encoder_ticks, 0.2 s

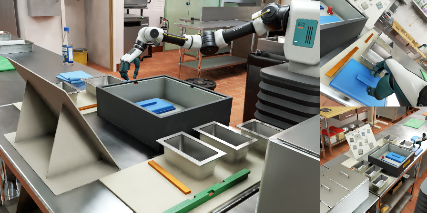R joints 27 56 67 62 -67 -20, 488 -625 974, 1 0 -100, 100 -1 1, 33, tips 15 22 124, 24 70 125, 6 71 125, -10 40 66, -21 39 60. Torso joints 398. Base. Camera 1381 605 1395, -62 -70 -35, -76 65 4
2355,2687,2813,2753,1289,1819,33,15,22,124,24,70,125,6,71,125,-10,40,66,-21,39,60,398,0,0,2048

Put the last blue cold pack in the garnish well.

2359,2673,2796,2742,1295,1806,33,15,22,124,24,71,125,6,71,125,-10,40,66,-21,39,60,398,0,0,2048
